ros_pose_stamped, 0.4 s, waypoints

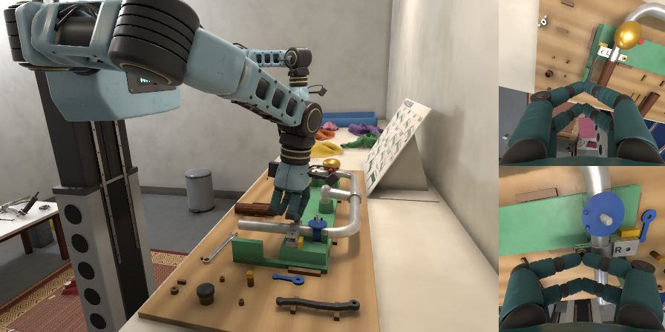R 447 -77 72, -12 1 -99, -14 -99 0, 0, tips 19 -8 109, 19 8 109, -19 5 107, -19 -5 107. L 404 367 205, 0 0 -100, 25 -97 0, 0, tips 19 7 128, 19 -3 126, -19 -4 127, -19 6 127. Base. Camera 564 -675 364, -30 92 -26, 95 30 -6
right_pose: {position: {x: 0.4468, y: -0.0771, z: 0.0723}, orientation: {x: -0.995, y: 0.073, z: 0.061, w: 0.003}}
right_gripper: {position: 0.0001}
right_thumb: {thumb_x: 0.0186, thumb_y: -0.0080, thumb_z: 0.1092}
right_index: {index_x: 0.0186, index_y: 0.0083, index_z: 0.1091}
right_middle: {middle_x: -0.0186, middle_y: 0.0046, middle_z: 0.1071}
right_ring: {ring_x: -0.0186, ring_y: -0.0046, ring_z: 0.1066}
left_pose: {position: {x: 0.4041, y: 0.3667, z: 0.2048}, orientation: {x: -0.992, y: -0.127, z: 0.002, w: 0.002}}
left_gripper: {position: 0.0000}
left_thumb: {thumb_x: 0.0186, thumb_y: 0.0070, thumb_z: 0.1280}
left_index: {index_x: 0.0186, index_y: -0.0028, index_z: 0.1260}
left_middle: {middle_x: -0.0186, middle_y: -0.0040, middle_z: 0.1265}
left_ring: {ring_x: -0.0186, ring_y: 0.0060, ring_z: 0.1265}
base: {forward: 0.0000, left: 0.0000, turn_left: 0.000}

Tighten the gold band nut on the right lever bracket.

right_pose: {position: {x: 0.4486, y: -0.0709, z: 0.0718}, orientation: {x: -0.972, y: 0.227, z: 0.060, w: 0.013}}
right_thumb: {thumb_x: 0.0186, thumb_y: 0.0070, thumb_z: 0.0951}
right_index: {index_x: 0.0186, index_y: -0.0127, index_z: 0.0872}
right_middle: {middle_x: -0.0186, middle_y: -0.0128, middle_z: 0.0887}
right_ring: {ring_x: -0.0186, ring_y: 0.0120, ring_z: 0.0894}
left_pose: {position: {x: 0.4042, y: 0.3667, z: 0.2048}, orientation: {x: -0.992, y: -0.127, z: 0.001, w: 0.001}}
left_thumb: {thumb_x: 0.0186, thumb_y: 0.0008, thumb_z: 0.1248}
left_index: {index_x: 0.0186, index_y: 0.0067, index_z: 0.1196}
left_middle: {middle_x: -0.0186, middle_y: 0.0053, middle_z: 0.1204}
left_ring: {ring_x: -0.0186, ring_y: -0.0042, ring_z: 0.1204}
base: {forward: 0.0000, left: 0.0002, turn_left: 0.000}
